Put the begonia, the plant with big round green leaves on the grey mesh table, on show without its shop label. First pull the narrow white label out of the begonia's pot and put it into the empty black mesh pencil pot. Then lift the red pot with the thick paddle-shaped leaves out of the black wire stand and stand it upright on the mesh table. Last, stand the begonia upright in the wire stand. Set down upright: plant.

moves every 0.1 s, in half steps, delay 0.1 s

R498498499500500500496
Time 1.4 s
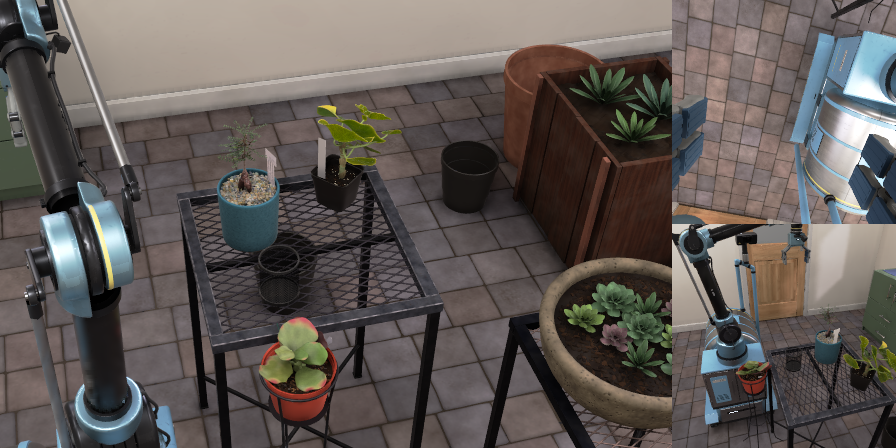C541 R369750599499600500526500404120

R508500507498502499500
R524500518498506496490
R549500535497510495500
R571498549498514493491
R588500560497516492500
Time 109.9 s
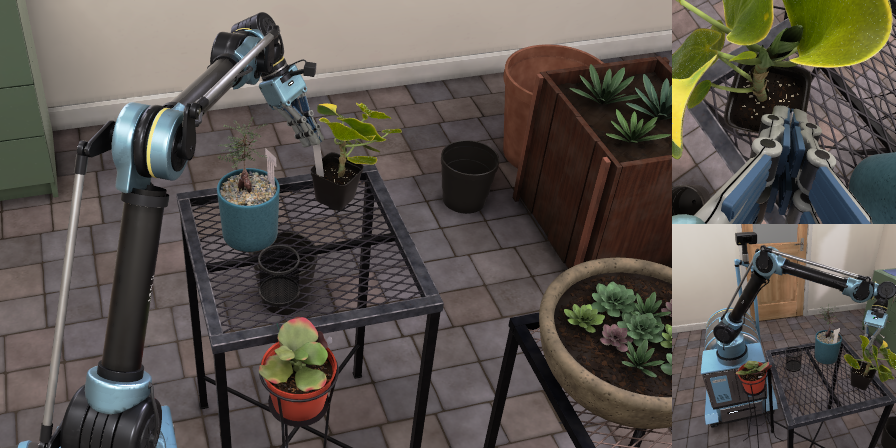C541 R494810675548583472445503416000

hold
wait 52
R497496500500500497500
hold
hold
hold
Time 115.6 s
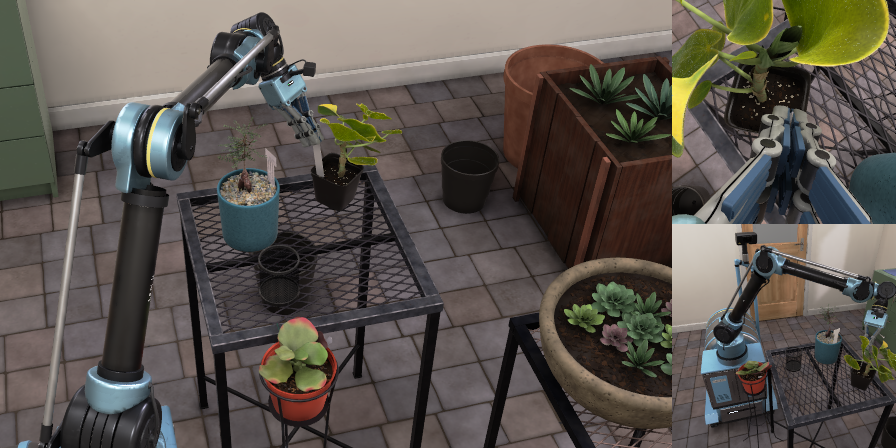C541 R494810675548583472445503416000

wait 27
R497494500
R497492500500500497500
hold
hold
hold
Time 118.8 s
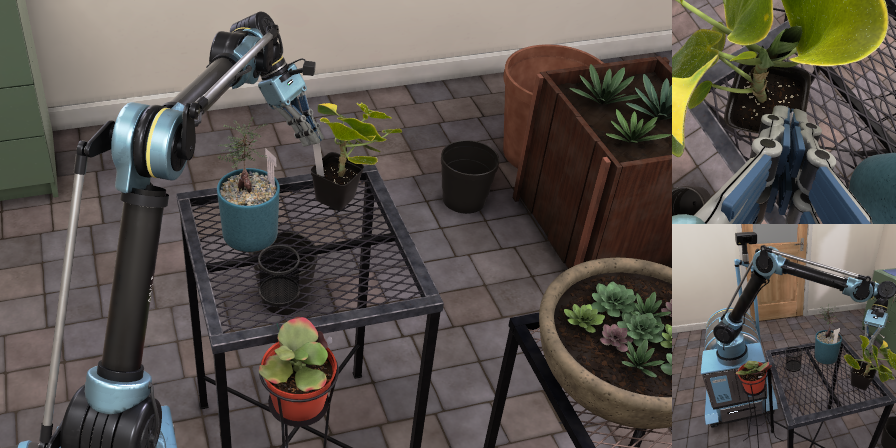C541 R494809675549583472445503416000

hold
hold
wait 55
R497496500498500496500
hold
hold
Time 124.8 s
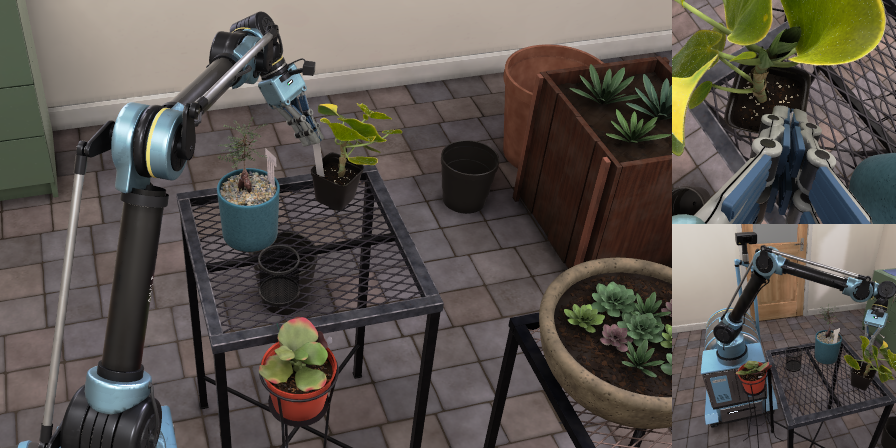C541 R494809675549582471445503416000

R496494499
hold
hold
hold
hold
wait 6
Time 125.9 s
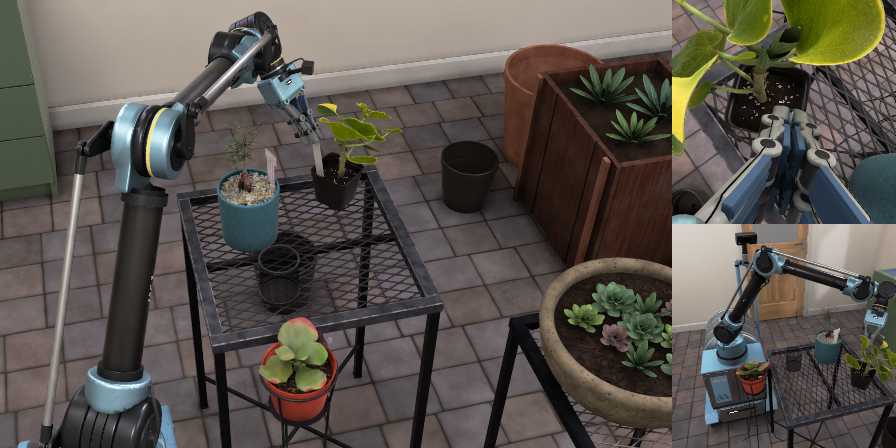C541 R493809675549582471445503416000

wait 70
R497496500
hold
hold
hold
hold
hold
hold
hold
hold
hold
hold
hold
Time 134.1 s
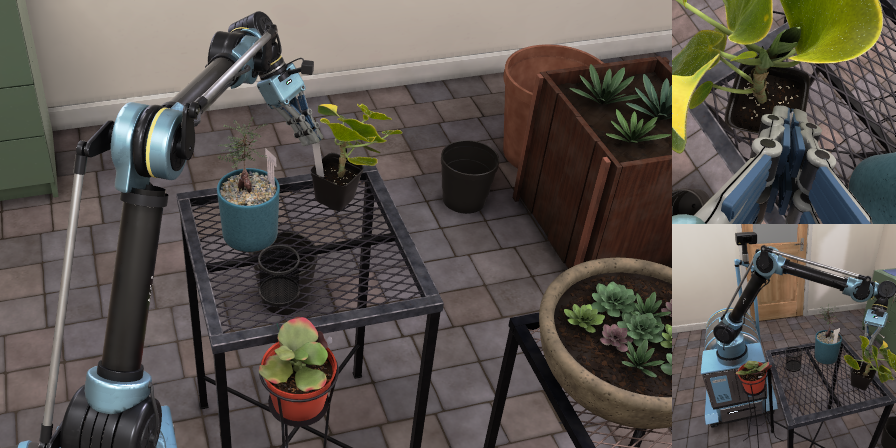C541 R493809675549582471445503416000

hold
hold
hold
R496478502
R493456502
R489430501
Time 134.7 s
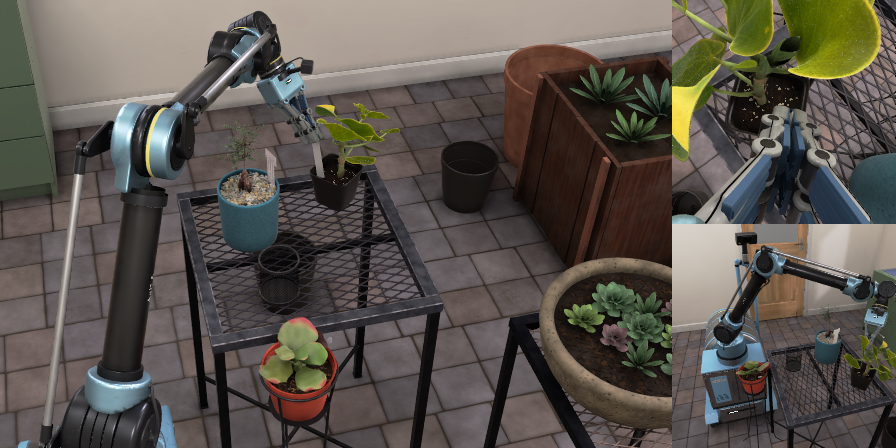C541 R493806676550582471445503416000

R484416497500500500500
R475412481503500505500
R468416461506500511500
R469422438508500515500
R476430421508500518500
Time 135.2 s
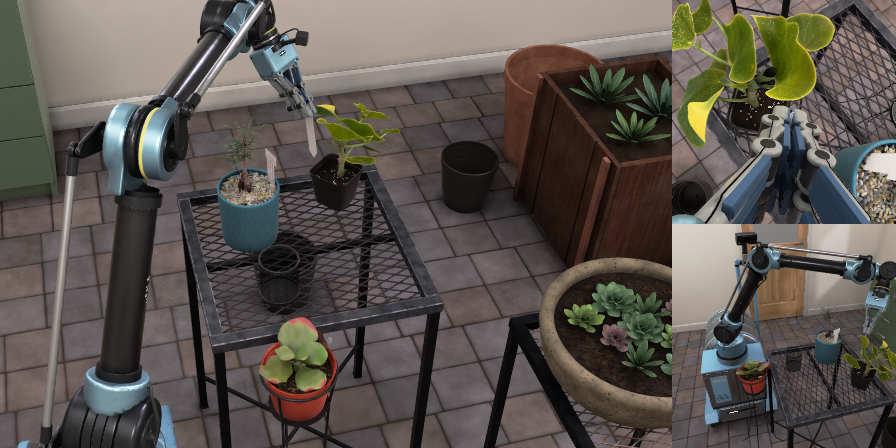C541 R488786671545585473445503416000

R497450402508500518500
R517470393508500515500
R532486387505500512500
R533490389504500511500
R529494387504500511500
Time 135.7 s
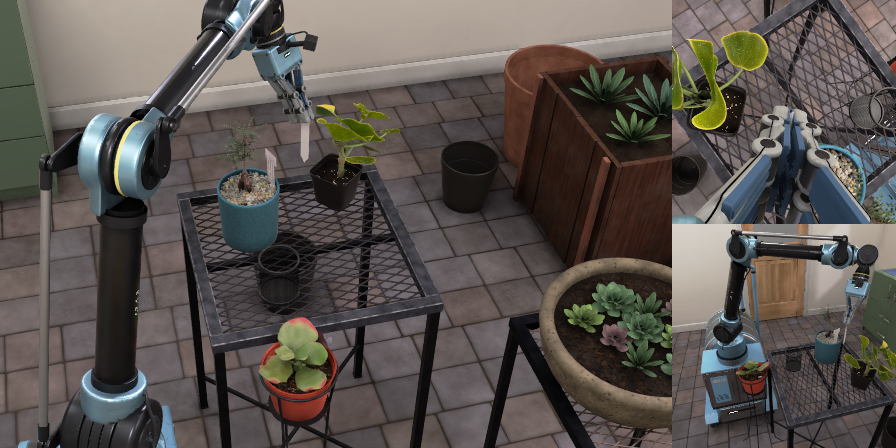C541 R491777646534592479445501416000

R522498386506500511500
R510506384506500511500
R499514385505502512500
R484522388504502511500
R474528390504500511500
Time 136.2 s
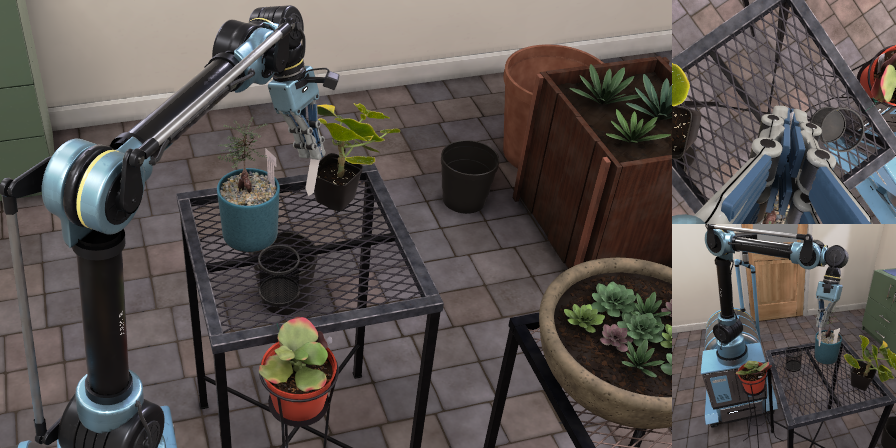C541 R494779617524596484445500417000

R466532393504500511500
R463540402505500510500
R465558427502500507500
R469578457500500506500
R472594489
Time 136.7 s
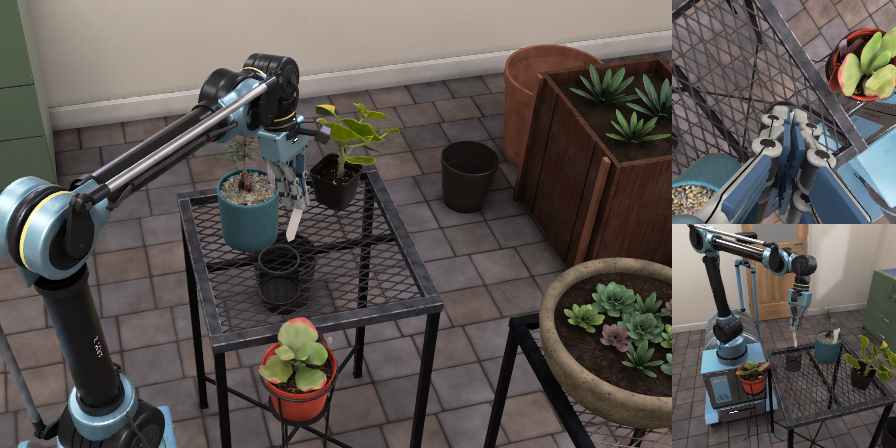C541 R487791594516598488445499416000

R475596505
R480584511500500500500
R481570510
R483556507
R486544507
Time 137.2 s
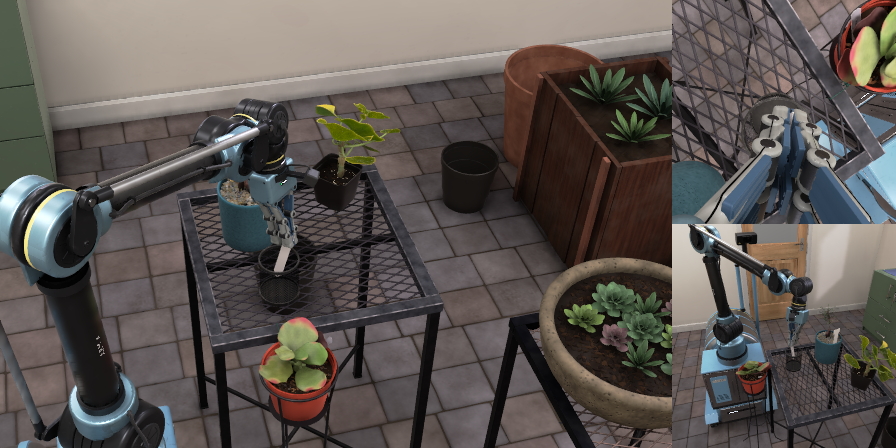C541 R482812594516598488445498416000

R492524503
hold
hold
hold
hold
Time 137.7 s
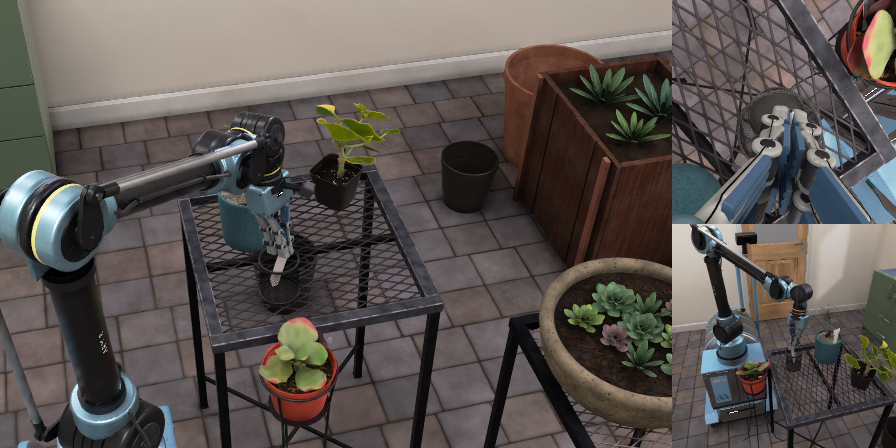C541 R480818595515598488445498416000

R497498500500500500520
hold
hold
hold
hold
hold
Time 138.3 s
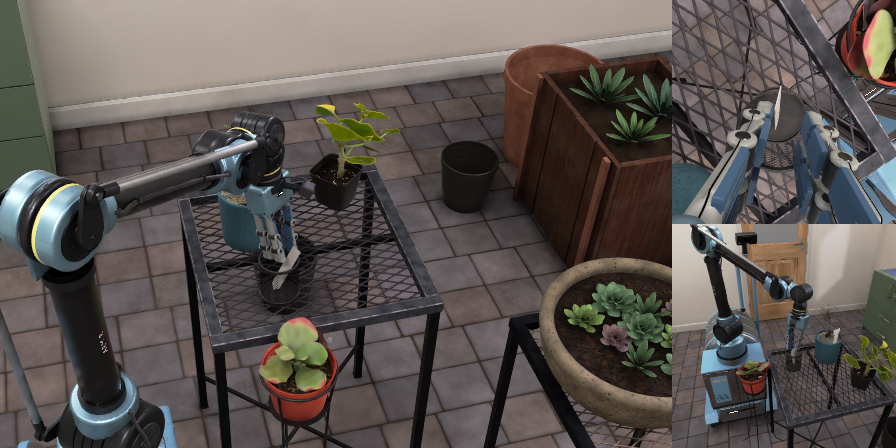C541 R480818595515598488445498416026

R503478497
R509458492500498500500
R516444482500490503500
R524448473500480506500
R523464464499470510500
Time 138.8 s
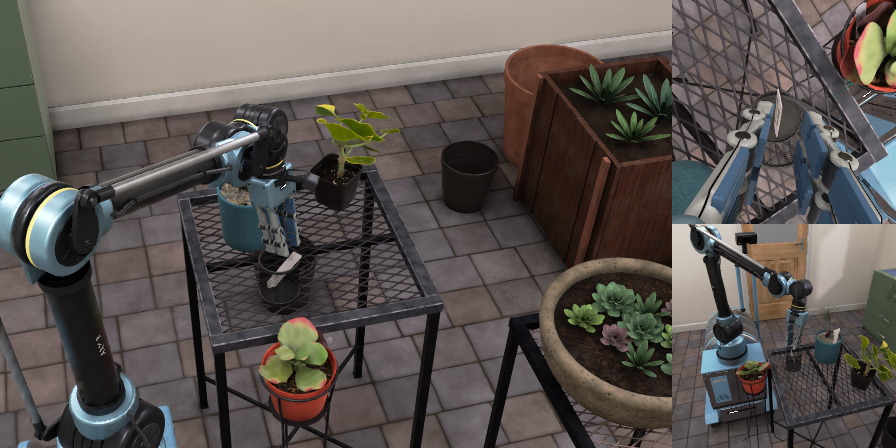C541 R483810593514598489449497414026

R523486462499464513500
R521498460501462514500
R521498460502462513497
R521496460501462511500
R521498460501460511500
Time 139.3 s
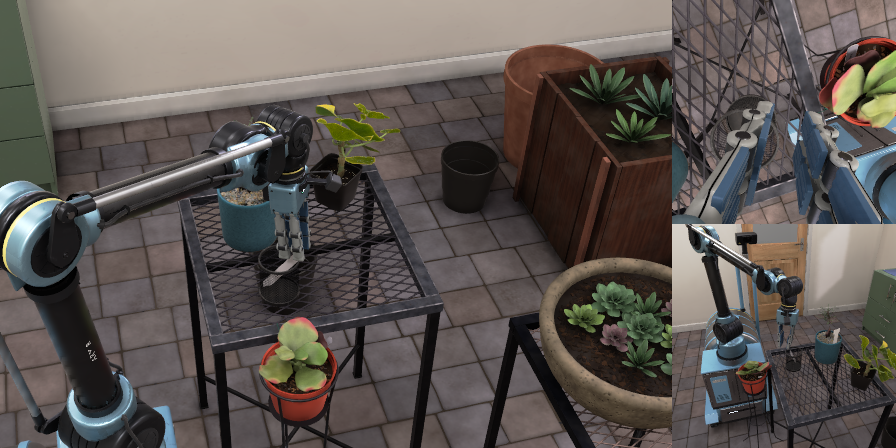C541 R489807583506600493479495402023

R521498460502460513500
R523498459504460511500
R523498459504462511500
R520498459504462511500
R520498459504460511500
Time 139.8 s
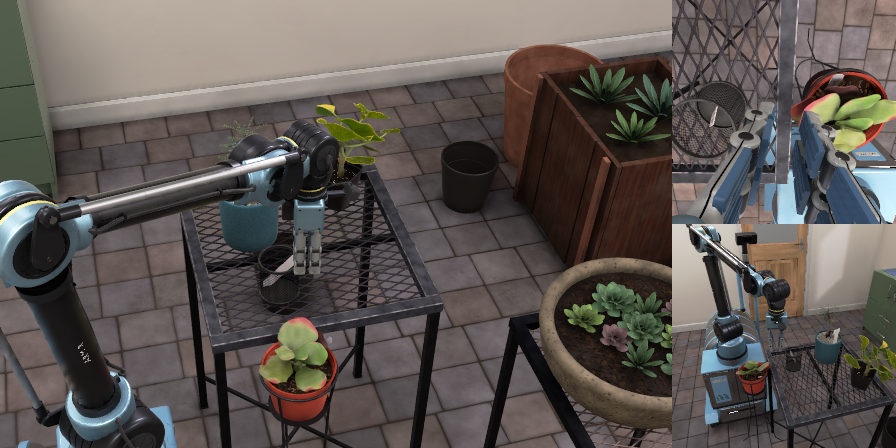C541 R495807573497600497514497401023

R521498460506460511497
R523498462506460511500
R521498460508462509500
R521498460508462509500
R521500460508462509500
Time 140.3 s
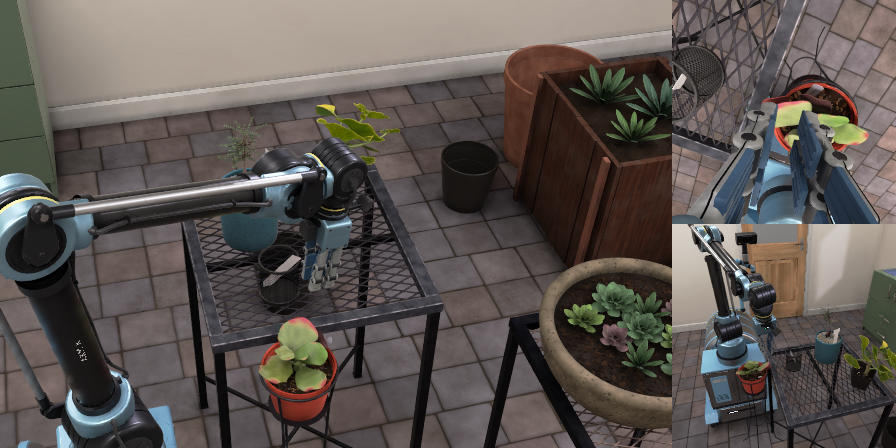C541 R501807564488599500544505410020

R523508459509460508500
R523514459511460509500
R520524459511462509500
R523530462512462508500
R521538460512462508500
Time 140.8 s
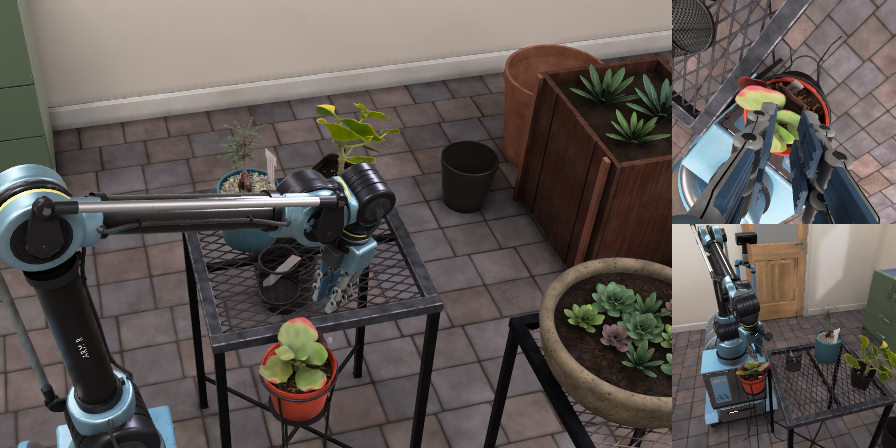C541 R507811553478598504572519433020

R523542459512462508497
R523546459512462508500
R521548460515462507500
R516556463513464506500
R508562470512470505500
